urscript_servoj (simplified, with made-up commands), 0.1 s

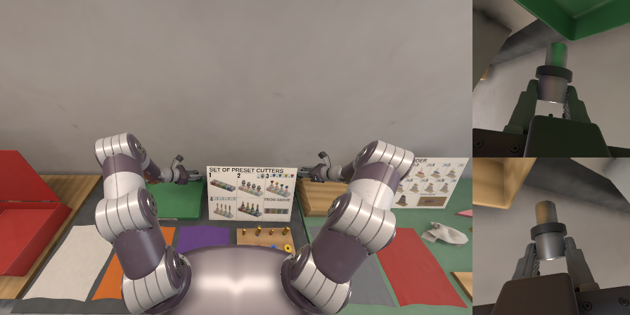R joints 39 41 22 89 77 48 37, 520 -348 173, 58 46 -67, -63 78 -1, 35. L joints 24 44 20 99 89 49 22, 518 210 152, 48 -61 -63, 79 61 1, 35. Torso joints 783. Base. Head 0 48. Camera 23 -1 838, 67 0 -74, 0 -100 0
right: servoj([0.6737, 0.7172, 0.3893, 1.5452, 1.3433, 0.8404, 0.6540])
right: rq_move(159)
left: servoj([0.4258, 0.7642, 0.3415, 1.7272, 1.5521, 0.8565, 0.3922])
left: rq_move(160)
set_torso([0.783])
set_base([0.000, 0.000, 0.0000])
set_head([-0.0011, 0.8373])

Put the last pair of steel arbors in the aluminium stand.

right: servoj([0.6808, 0.7036, 0.3930, 1.5570, 1.3543, 0.8334, 0.6556])
right: rq_move(186)
left: servoj([0.4394, 0.7501, 0.3462, 1.7411, 1.5588, 0.8559, 0.3875])
left: rq_move(255)
